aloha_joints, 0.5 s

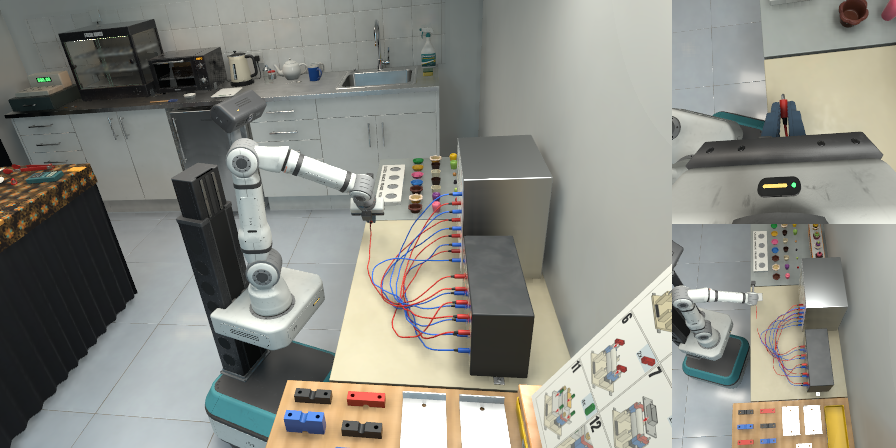R joints -27 -4 121 40 62 -99, 339 286 75, -17 54 -82, 96 29 0, 10. Torso joints 226. Base. Camera 998 -1059 909, -45 75 -49, 88 46 -11
[-0.478, -0.064, 2.119, 0.690, 1.080, -1.722, 0.09, 0.226, 0.000, 0.000, 0.000]

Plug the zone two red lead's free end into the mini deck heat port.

[-0.407, -0.111, 1.975, 0.624, 1.066, -1.343, 0.00, 0.226, 0.000, 0.000, 0.000]
